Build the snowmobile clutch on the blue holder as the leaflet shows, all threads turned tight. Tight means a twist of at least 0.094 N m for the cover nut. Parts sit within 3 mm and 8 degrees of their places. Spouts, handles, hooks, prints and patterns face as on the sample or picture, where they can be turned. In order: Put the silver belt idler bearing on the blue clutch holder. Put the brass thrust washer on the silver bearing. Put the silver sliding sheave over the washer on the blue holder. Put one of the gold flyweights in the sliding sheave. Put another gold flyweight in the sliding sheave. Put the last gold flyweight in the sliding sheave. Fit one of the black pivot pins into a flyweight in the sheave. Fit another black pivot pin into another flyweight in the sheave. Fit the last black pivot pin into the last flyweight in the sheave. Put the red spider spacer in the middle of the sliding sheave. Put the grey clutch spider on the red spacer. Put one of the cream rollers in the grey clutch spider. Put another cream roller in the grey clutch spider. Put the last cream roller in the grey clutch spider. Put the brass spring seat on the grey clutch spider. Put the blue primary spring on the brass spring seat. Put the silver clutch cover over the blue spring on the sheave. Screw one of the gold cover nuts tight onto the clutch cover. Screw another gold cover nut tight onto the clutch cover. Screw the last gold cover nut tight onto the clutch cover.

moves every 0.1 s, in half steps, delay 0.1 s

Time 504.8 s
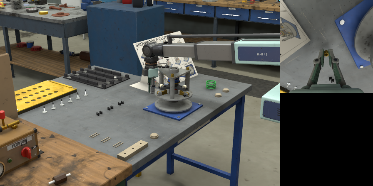C522 R516692740500600500537500407012e535632723

R516388468500438500500
R521380458500418500500
R525374450500400500500
R527376444500388500500
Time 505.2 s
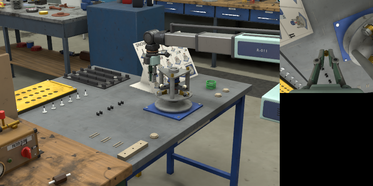C522 R518674736500600500560500420012e537616719

R529388440500382500500
R528404438500378500500
R529424440500378500500
R528442441499380498500
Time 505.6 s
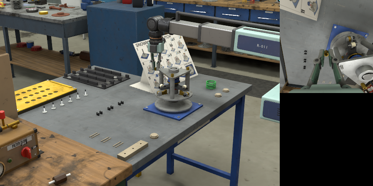C522 R523656727499600500595501470012e542600711

R527462446499390498500
R522476453500404500500
R517488464500426500500
R512496473500446500500
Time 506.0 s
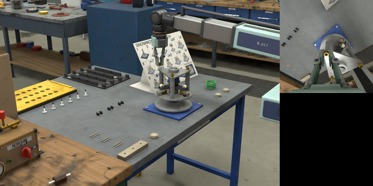C522 R527648718500600500595500530012e546593703

hold
R504500492500484500500
hold
R502500499
